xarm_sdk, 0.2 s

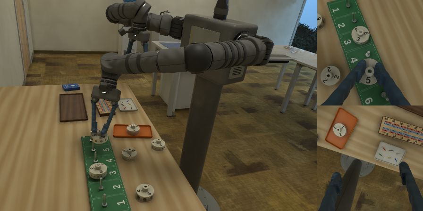R 347 -176 280, 0 0 -100, 20 -98 0, 124. L 650 57 124, 36 34 -87, 68 -74 0, 18. Camera 996 793 637, -58 -69 -44, -79 60 11
right.set_servo_cartesian([347.5, -175.9, 280.0, 179.9, 0.1, 11.7])
right.set_gripper_position(850)
left.set_servo_cartesian([649.9, 57.1, 124.0, -179.9, -29.6, 42.6])
left.set_gripper_position(126)

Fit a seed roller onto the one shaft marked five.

right.set_servo_cartesian([347.4, -176.0, 280.0, 180.0, 0.0, 11.7])
left.set_servo_cartesian([661.1, 34.9, 116.2, -180.2, -30.1, 57.9])
left.set_gripper_position(3)
